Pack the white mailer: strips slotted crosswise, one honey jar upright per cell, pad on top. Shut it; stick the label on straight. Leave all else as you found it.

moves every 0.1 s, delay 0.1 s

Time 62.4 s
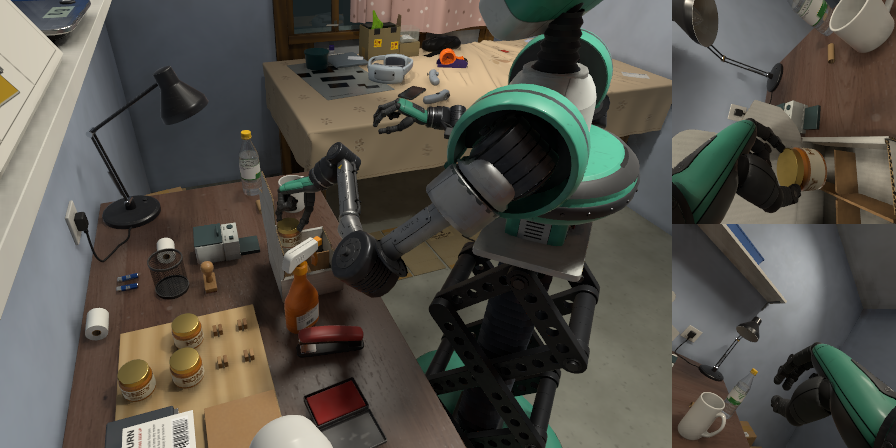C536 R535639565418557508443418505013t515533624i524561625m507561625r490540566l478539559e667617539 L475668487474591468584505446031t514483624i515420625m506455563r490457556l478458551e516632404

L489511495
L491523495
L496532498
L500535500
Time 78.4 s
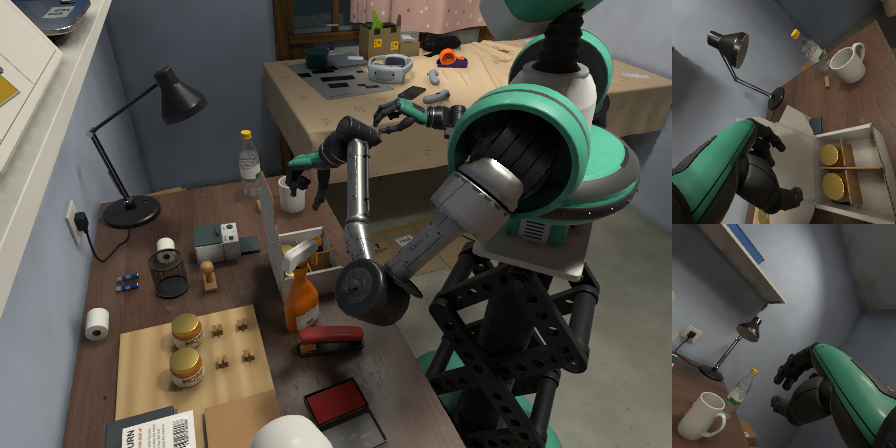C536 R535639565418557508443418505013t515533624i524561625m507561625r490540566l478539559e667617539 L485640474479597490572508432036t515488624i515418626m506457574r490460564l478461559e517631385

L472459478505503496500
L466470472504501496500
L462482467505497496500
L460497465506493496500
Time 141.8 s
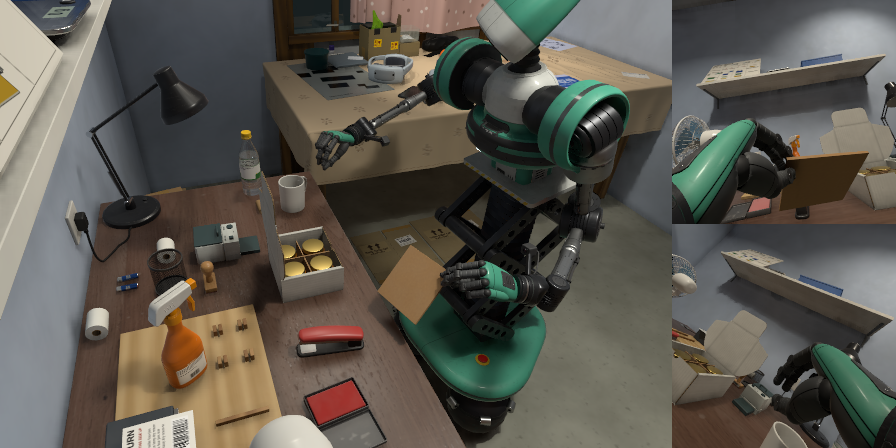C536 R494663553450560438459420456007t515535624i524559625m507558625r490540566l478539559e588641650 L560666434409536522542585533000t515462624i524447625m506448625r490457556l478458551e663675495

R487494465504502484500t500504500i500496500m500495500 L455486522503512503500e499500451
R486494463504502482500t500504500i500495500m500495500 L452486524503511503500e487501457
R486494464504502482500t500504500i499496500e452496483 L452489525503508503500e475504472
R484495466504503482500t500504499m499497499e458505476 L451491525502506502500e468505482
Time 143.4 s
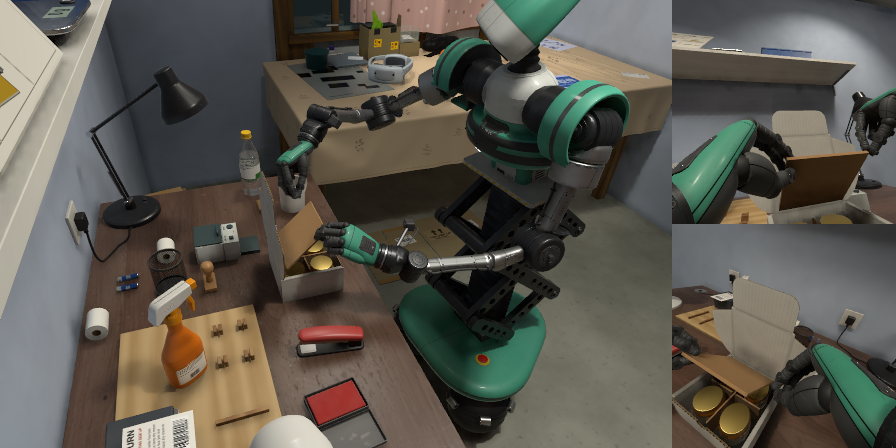C536 R478659505509588454414484452000t515542624i524551625m506550625r490541560l479541555e537646608 L494663467415529544544585529000t515462624i524447625m506448625r490457556l478458551e625676471

R500500500
L500501500
L497504499
L494507498500501500500
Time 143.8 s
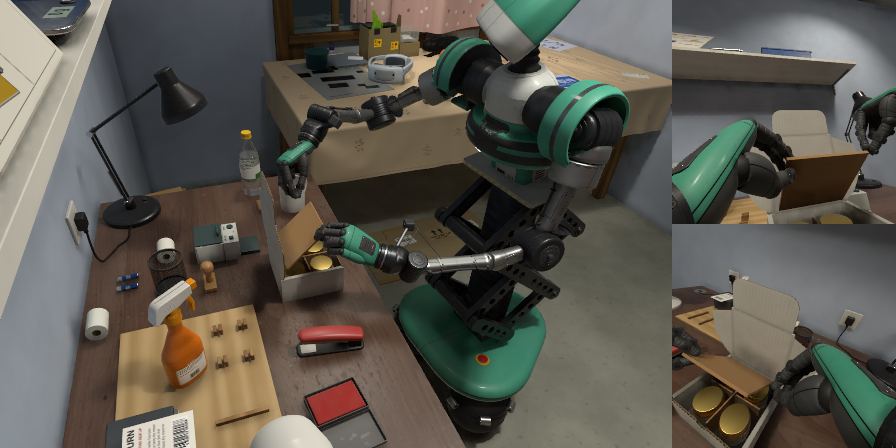C536 R478659505509588454414484452000t515542624i524551625m506550625r490541560l479541555e537646608 L494663467415530544544585529000t515462624i524447625m506448625r490457556l478458551e625676471

L494509498
L496510499
L498510499
L499509499
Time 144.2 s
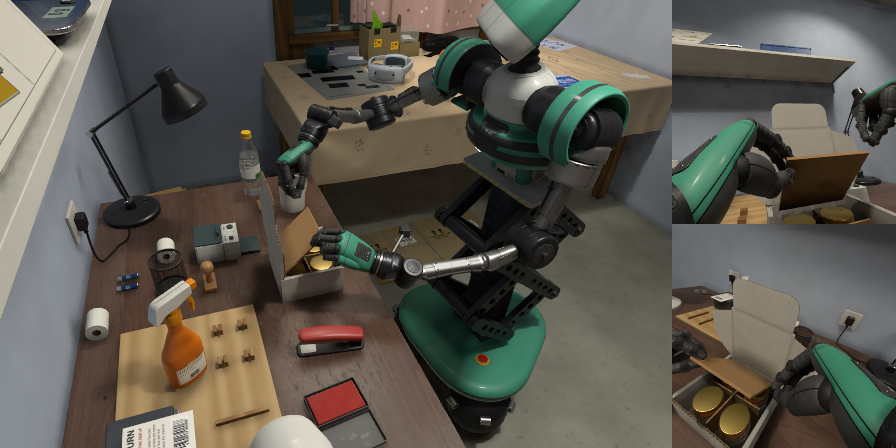C536 R478659505509588454414484452000t515542624i524551625m506550625r490541560l479541555e537646608 L492667466416529545545585528000t515462624i524447625m506448625r490457556l478458551e622675473

hold
L500502501
hold
hold
hold
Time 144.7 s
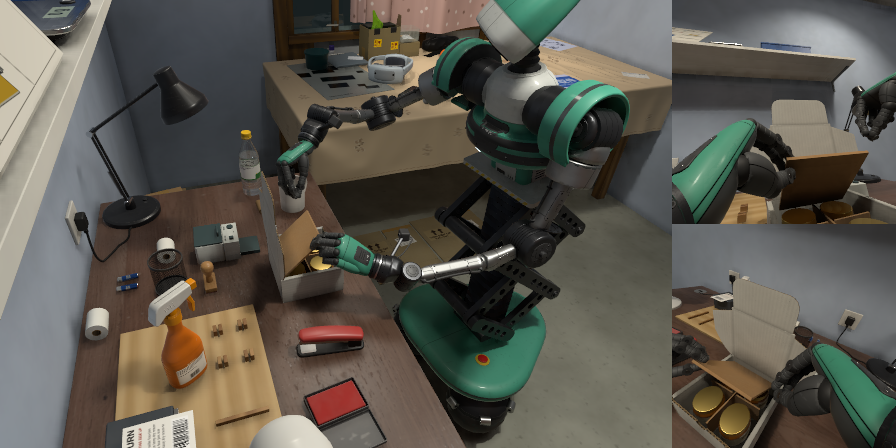C536 R478659505509588454414484452000t515542624i524551625m506550625r490541560l479541555e537646608 L492669466416529545545585528000t515462624i524447625m506448625r490457556l478458551e621675474

R501501499 L501500500498501499500t500488496i498505498m500507496
R501502497 L502501501496501498500t500496499i499502500m500502499
R502503495 L502501501495500497500t500501500i500499500m500499500e507499486
R502504494 L502502501494500497500t500501500i501499500
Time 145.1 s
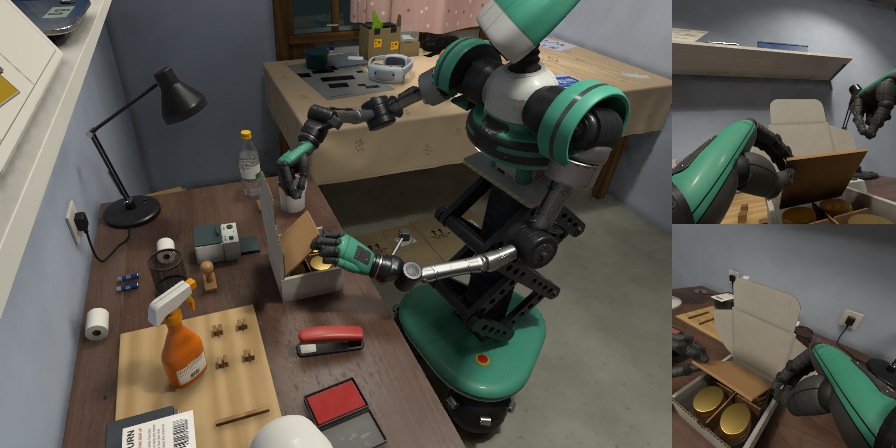C536 R478659504509588454414484452000t515542624i524551625m506550625r490541560l479541555e537647608 L492669466416532545546585525001t515463624i524446625m507448625r490457556l478458551e622675473

R503505492 L502501501494500497500t500501500i501498500m500498500
R503506491 L502501501494501497500t500502500i500497500m500498500
R503507490 L502501501494501497500t500505500i500494500m499493500r500501501l500501501
R504507489 L502501501493500497500t500507500i500492500m500490500r500501502
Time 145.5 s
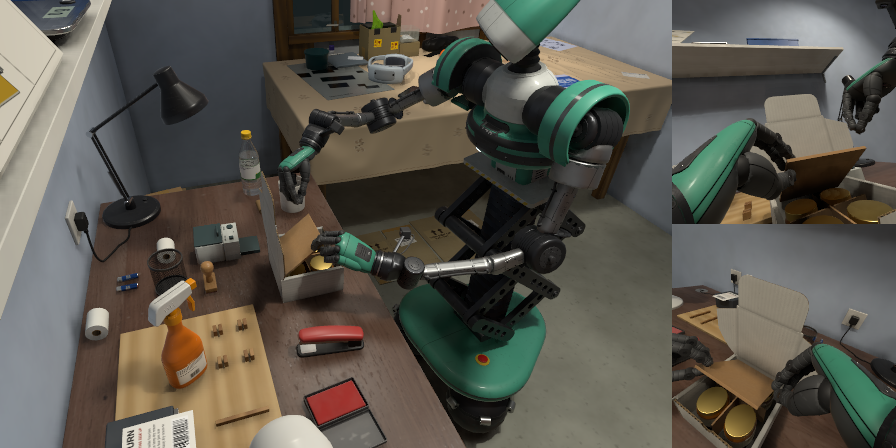C536 R479661501509588454414484452000t515542624i524551625m506550625r490541560l479541555e537648605 L493671467418539542550585518005t515465624i524444625m506445626r490457556l478458551e625675467

R504509488 L502502502493500497500r500502506l501502505
R504510487 L502502502494501497500r500501504l501501504
R504511487500501500500 L501503502494501497500i499498500r500501507e504495482
R504511486 L501503502493500497500r500501505l501501503
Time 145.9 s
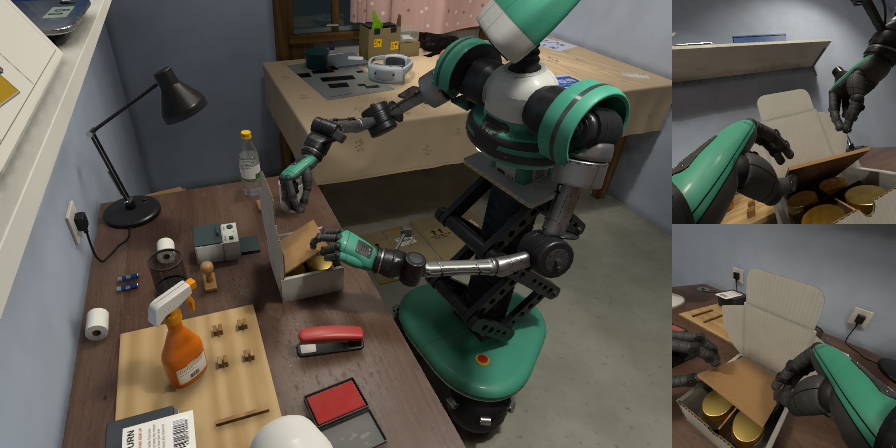C536 R480665496509588454414484452000t515542624i524551625m506550625r490541560l479541555e538650602 L494672467420547538554584509021t515472624i524437625m506436626r490459560l478460555e627673462

R503512486 L502504502493500496500r500501504
R503511487 L502504502493501496500l501501503
R502512488 L501504502493501497500r500500501l500500502
R502512489 L501504502493501497500
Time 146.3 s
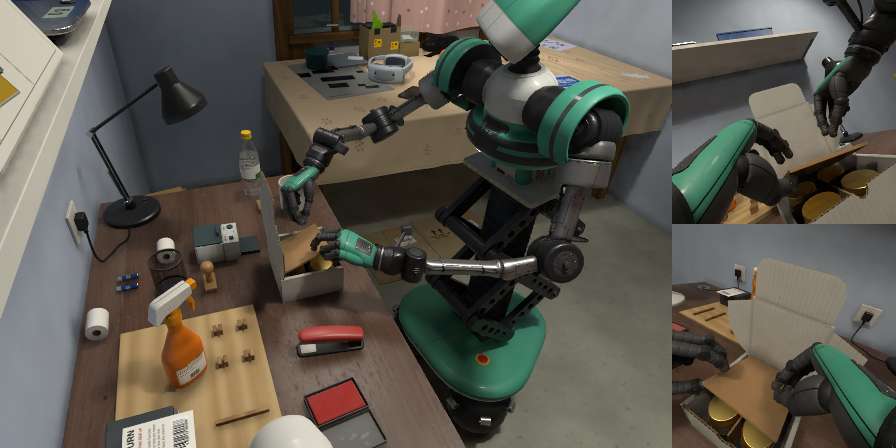C536 R482670490509588454413484453000t515542624i524551625m506550625r490541560l479541555e538652597 L494674468423555533558581501022t515472624i523436625m506435626r490460565l479462558e628670454

R501511490 L501504502494500497500
R501510490 L501505502494500497500
R501509492 L501505502494501497500
R502507493 L501504502494501497500
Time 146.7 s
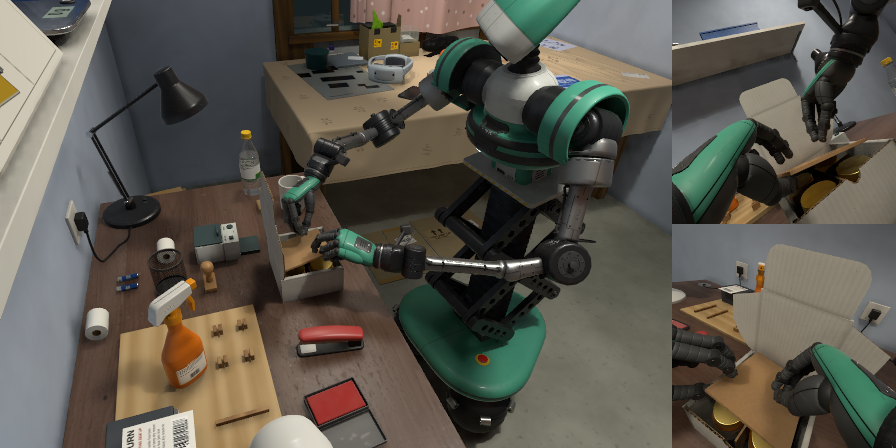C536 R482675486509588454413484453000t515542624i524551625m506550625r490541560l479541555e539654593 L495677469426561528562578493022t515472624i523436625m506435626r490460566l479461559e628667447

R501506494 L501505502494501497500e498487484
R501505495 L501505502494500497500e498491489
R501504496 L501505502494500497500e499496496
R500504497 L501505502495500497500e499501501
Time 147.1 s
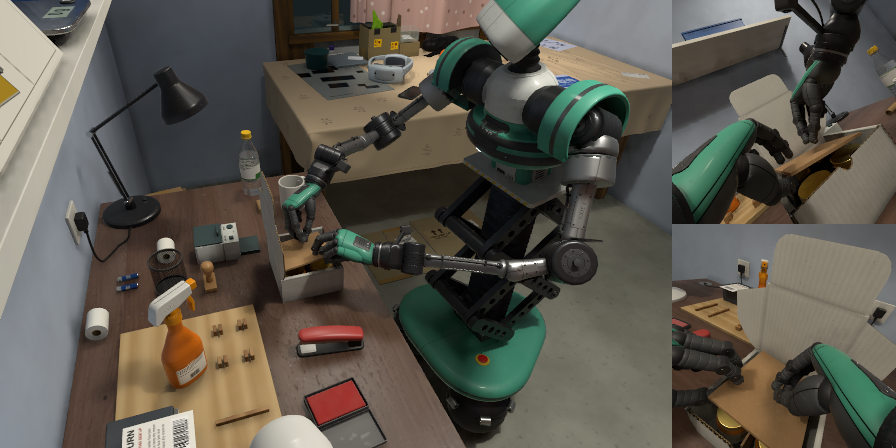C536 R483678483509588454413484453000t515542624i524551625m506550625r490541560l479541555e540654591 L495679469429567523565574485022t515472624i523436625m506435626r490460566l479461559e628662441

L500502501497500498500e499501502
L500501500e500501501
hold
hold
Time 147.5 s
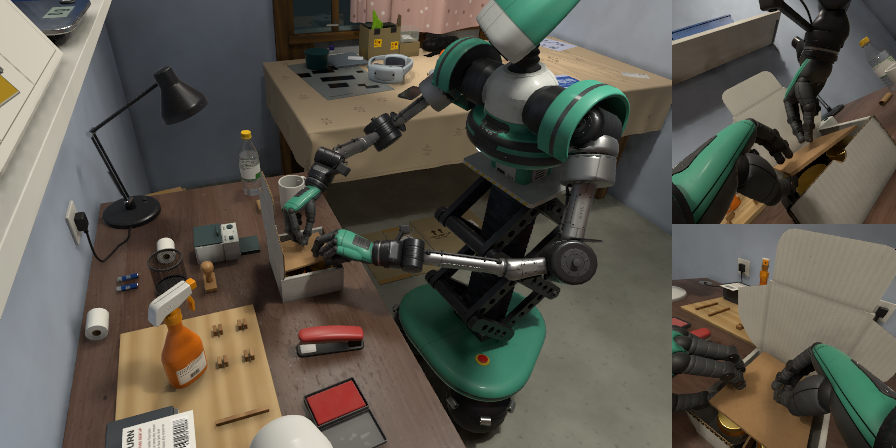C536 R483679482509588454413484453000t515542624i524551625m506550625r490541560l479541555e540655590 L496681469431570520567572482022t515472624i523436625m506435626r490460566l479461559e627662441

hold
R500500500
R498504500
R495508501
R496507501
R498504500500501500500
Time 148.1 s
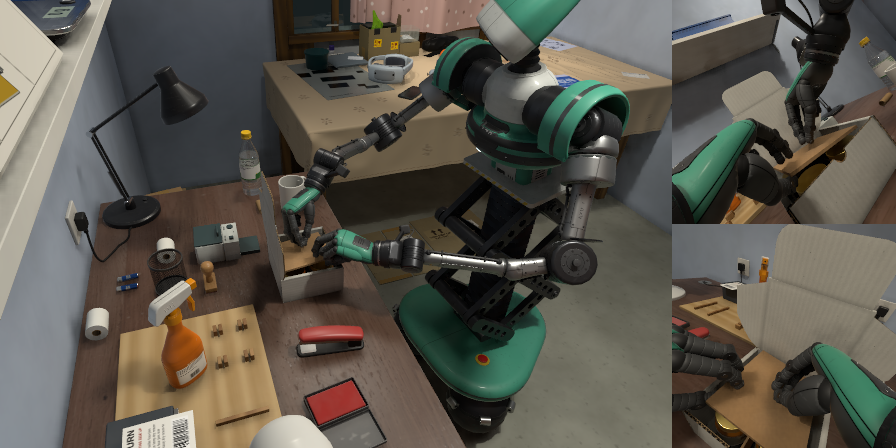C536 R481681482509588454413484453000t515542624i524551625m506550625r490541560l479541555e540655590 L496681469431570520567572482022t515472624i523436625m506435626r490460566l479461559e627662441

R500502500
R500501500
Lt500499500
hold
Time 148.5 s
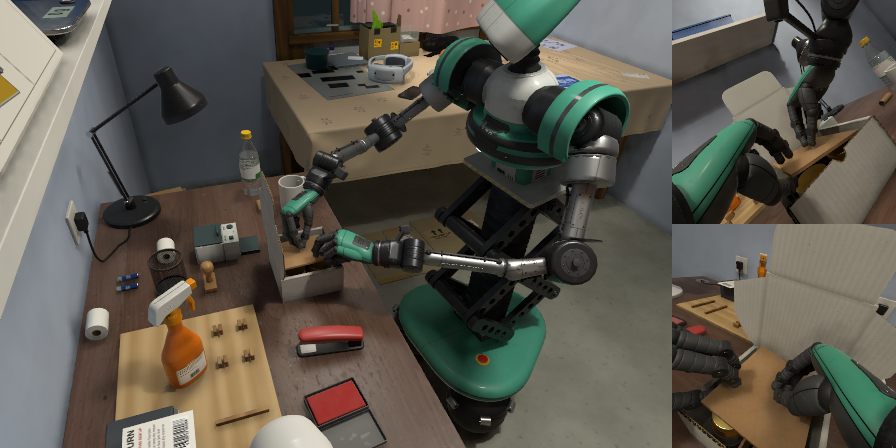C536 R481682482508588454413484453000t515542624i524551625m506550625r490541560l479541555e540655589 L496681469431570520567572482022t515473624i523436625m506435626r490460566l479461559e627662441

hold
hold
R500501500
Lt500498500
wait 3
L504498496499500499500
L508496492499500497500t500498499
L514493487
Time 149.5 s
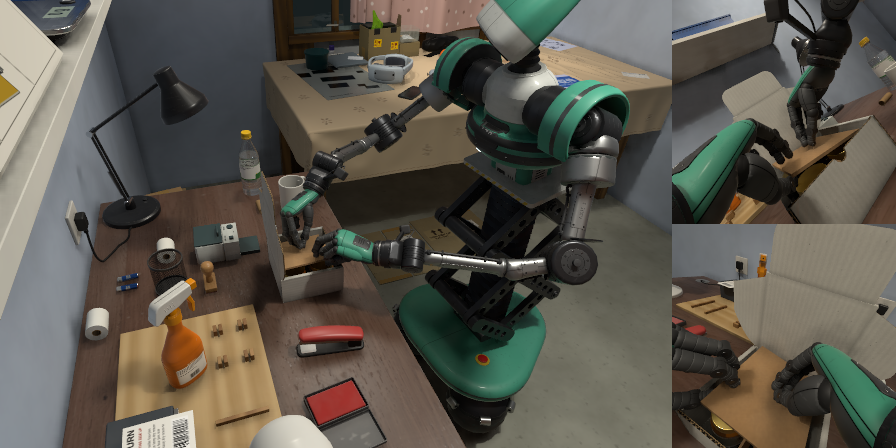C536 R481682482508588454413484453000t515542624i524551625m506550625r490541560l479541555e540655589 L496681469431570519567571481021t515472625i523436625m506435626r490460566l479461559e628662441

L521490484
L528485483
R500500500 L532481484500501499500
L528483488
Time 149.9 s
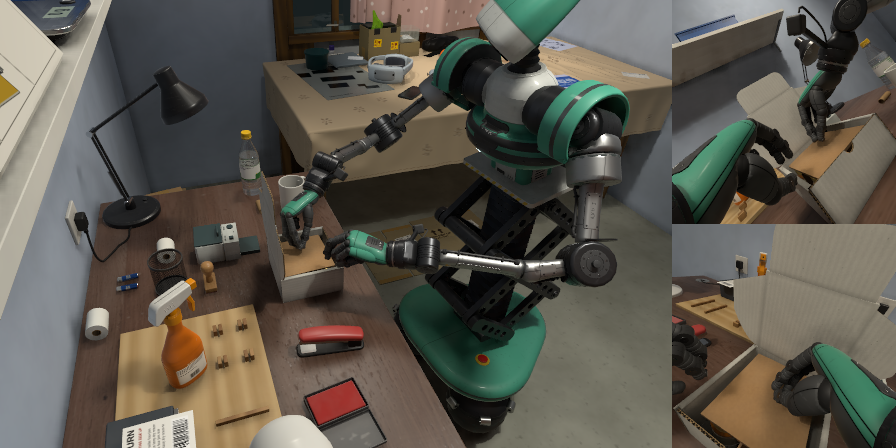C536 R481682482508588454413484453000t515542624i524551625m506550625r490541560l479541555e540655589 L505676462433571519569570481020t515470624i523436625m506435626r490460566l479461559e636660436

L520487492
R500501500 L510493496500500500500
hold
hold
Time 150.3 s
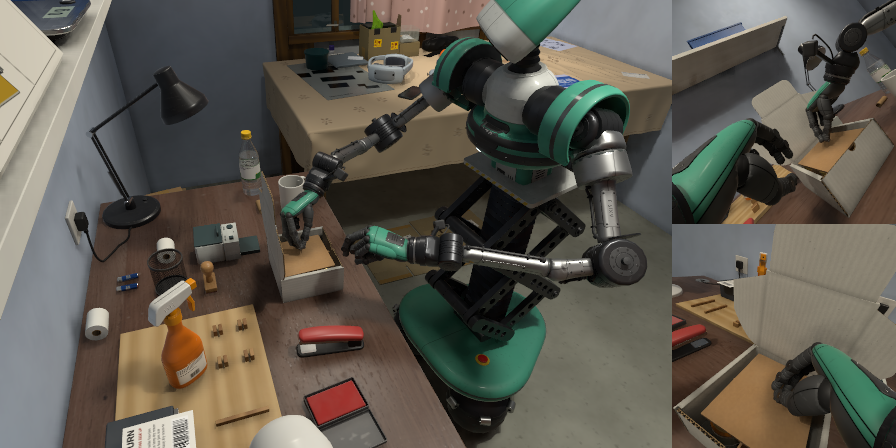C536 R481683482508588454413484453000t515542624i524551625m506550625r490541560l479541555e540655589 L514671459433572519569569481020t515470624i523436625m506435626r490460566l479461559e645655432

R500500500
Lt500501501
Lt500505502i500494502m500504497
Lt500517503i498480503m499515485
Lt500530501i497468501m499521468
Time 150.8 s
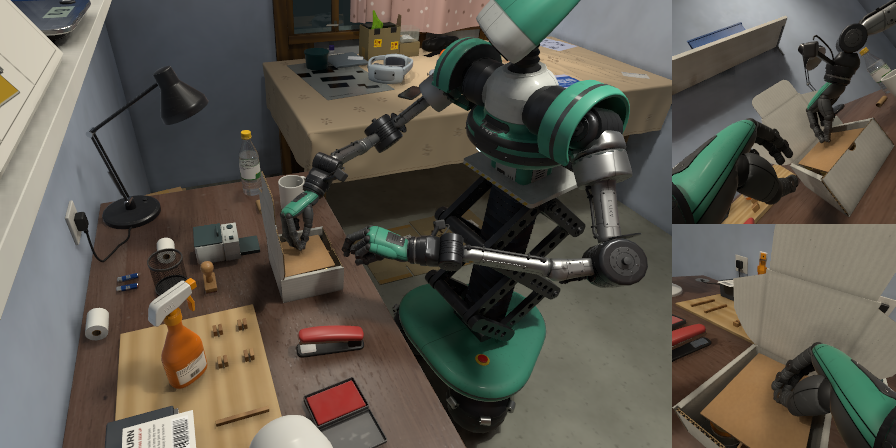C536 R481683482508588454413484453000t515542624i524551625m506550625r490541560l479541555e540655589 L514671458433572519569569481023t515473625i523432626m506438624r490460566l479461559e645655432

Lt500535498i494468497m500513460
Lt500526496i494479495m501505466
Li495490497m501500483
L500500500m500501493
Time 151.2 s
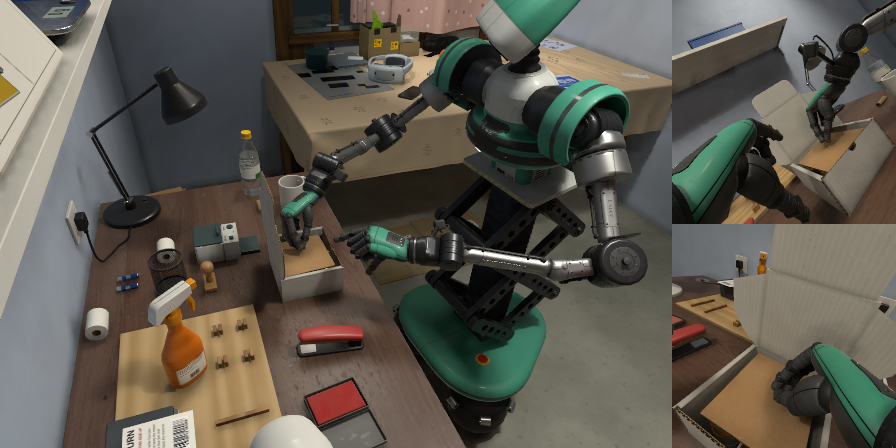C536 R481683482508588454413484453000t515542624i524551625m506550625r490541560l479541555e540655589 L514671458433572519569569481069t515510624i517396624m506456578r490460566l479461559e645655432

hold
R501500500
R501500501 Lt501497501i500509502
R501495503t500499499i500502500m500503500r500500501l500499501 L498498498503499499500t501492502i500514502
R502487505t500491500i501509501m500510500r500499503l501499503 L496497495506498498500t500489501i500516501
